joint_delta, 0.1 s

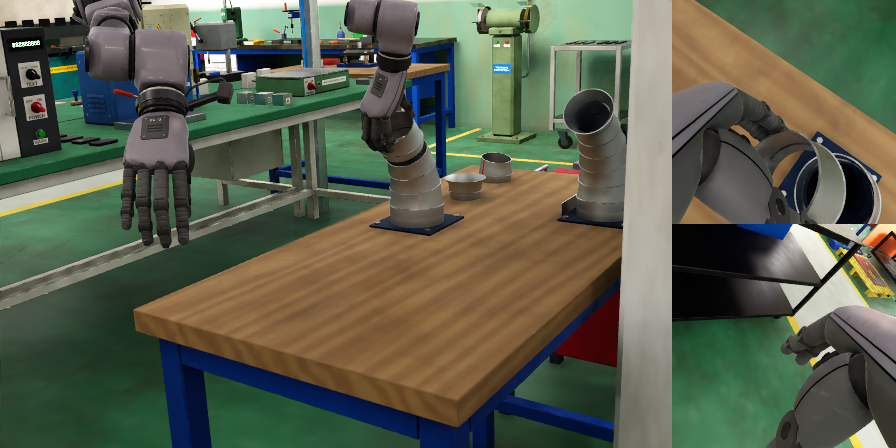R joints 30 -15 52 159 46 -167, 622 0 215, 0 0 -100, 100 0 0, 96, tips 15 -12 123, 26 105 124, 5 106 125, -16 106 122, -40 102 103. L joints -48 24 129 27 -91 -46, 43 350 221, -50 43 -75, -24 77 59, 75, tips 14 -5 126, 25 -93 126, 5 -96 125, -15 -91 122, -37 -91 108. Torso joints 786. Base. Camera 1620 148 485, -96 5 -28, 6 100 -5

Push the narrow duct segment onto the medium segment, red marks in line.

R500500499499499501500 L487495491496482469485t502470497i499516501m500513499r500504500l500500500 B500500500
